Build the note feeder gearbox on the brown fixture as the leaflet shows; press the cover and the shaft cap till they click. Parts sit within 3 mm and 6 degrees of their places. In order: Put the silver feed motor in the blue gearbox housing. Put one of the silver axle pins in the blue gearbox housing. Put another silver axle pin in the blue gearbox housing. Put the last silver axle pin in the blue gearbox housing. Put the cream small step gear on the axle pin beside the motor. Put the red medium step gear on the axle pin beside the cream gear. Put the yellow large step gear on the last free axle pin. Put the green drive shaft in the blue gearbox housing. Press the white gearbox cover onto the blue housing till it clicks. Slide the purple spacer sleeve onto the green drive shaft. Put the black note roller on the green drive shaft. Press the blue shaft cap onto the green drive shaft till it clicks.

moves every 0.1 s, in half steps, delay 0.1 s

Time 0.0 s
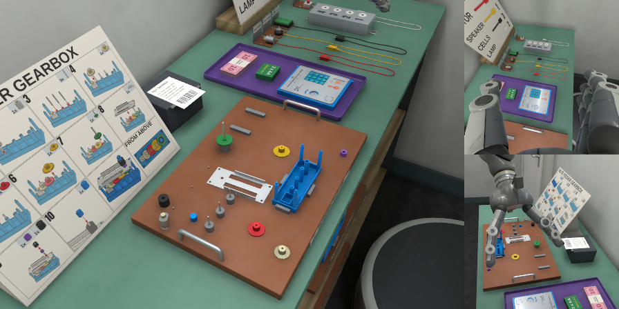C544 R553582460525565572593505463152t500408676i530590678m500590678r470590678e601463422

hold
Ri500503499r500503499
Ri500513494r500513494
Ri500520490r500520490
Ri500528482r500528482
Ri500522485r500522485
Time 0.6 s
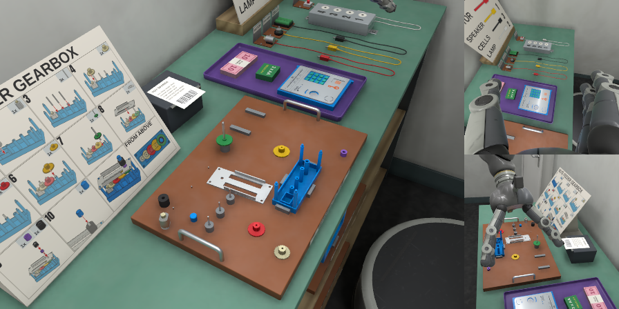C544 R553582460525565572593505463152t500408676i530609669m500590678r470609669e601463422

Ri500515489r500515489
Ri500508494r500508494
hold
Rt500501500m500499500
R494500493500506508500t500509500m500491500
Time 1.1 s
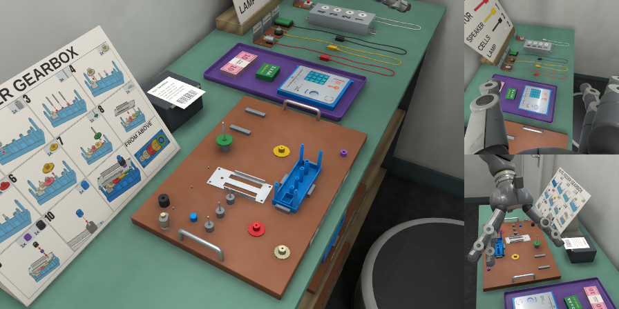C544 R553582460525565572593505463152t500407676i530624658m500590678r470624658e601463422

R484500482500518521500t500512500m500488500
R470498467499530534500t500511500m500489500
R458498456499542546500t500509499m500490499
R449500446500554556500t500508499m500489499
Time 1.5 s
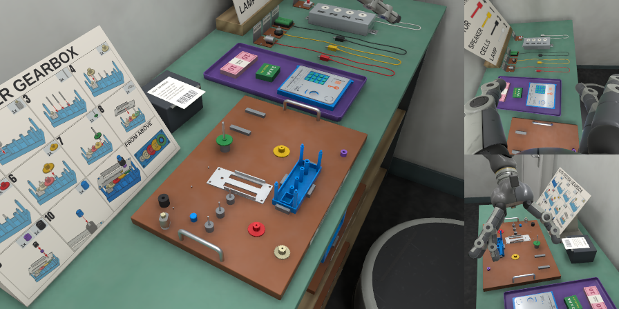C544 R548582454524570568582523448135t500419676i530623658m500577679r470623658e600463421

R443498440497564561500t500507500m500489500
R442498436495570562500t500507500m500488500
R441498434495574560500t500507500m500488500
R439498434493576556500t500508500m500488500
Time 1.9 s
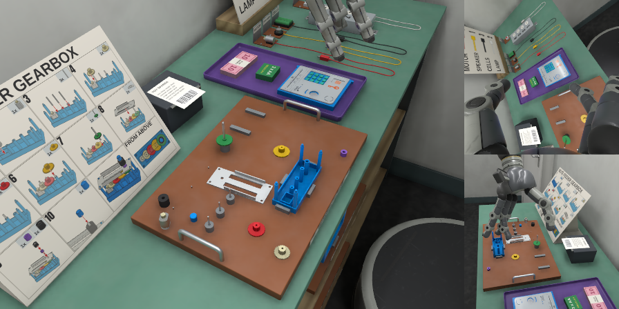C544 R535582440520581556528550418113t500427676i530623658m500564678r470623658e597465420

R437498435492576552500t500508500m500488500
R439498434494578550500t500508499m500488499
R441498434493582546500t500509500m500488495
R439498434490584545500t500509500m500488489
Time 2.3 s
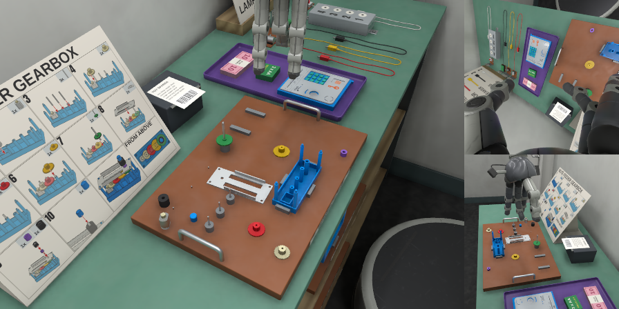C544 R522582425516589542457544421090t500436676i530623658m500549677r470623658e592469417

R438498437489584541500t500510500m500487483
R440498436488586537500t500510500m500489487
R439498434485588534500t500510499m500489492
R439498434484588530500t500511493m500490498e474524497
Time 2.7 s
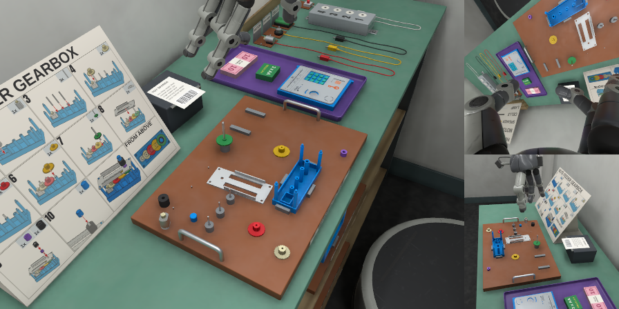C544 R508581410510596526407519467064t500446676i530623658m500533661r470623658e586473415

R440498436484590523500t500512488m500494499
R440500436483590520500t500512484m500495500
R439500434482592518500t500512487m500495500
R439498434481592514500t500510492
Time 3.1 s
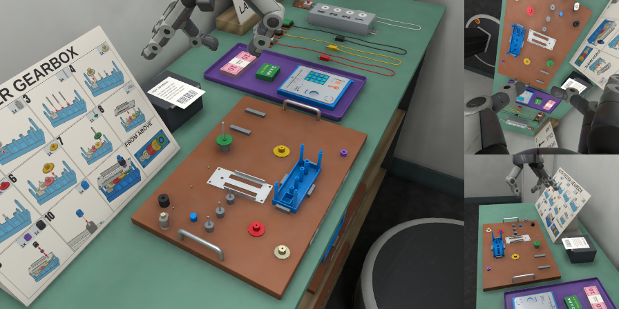C544 R494581396506599509406502535041t500461663i530623658m500525660r470623658e579480411

R439498434480592510500t500507497
R440500436481592508500t500506500
R440500436484592503500t500505501
R442500438489588499500t500503501
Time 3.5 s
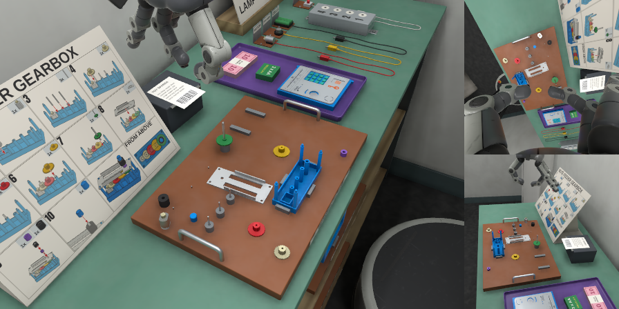C544 R480581381501600494453506588028t500470658i530623658m500521660r470623658e572490405

R443502442495582497500t500506498i500499500m500493497r500499500
R449502448497566497500t500504500i500501499m500500501r500501499
R458502456499544496500t500504498i500501499m500494497r500501499
R470504469499524498500t500501501i500505496m500504502r500505496
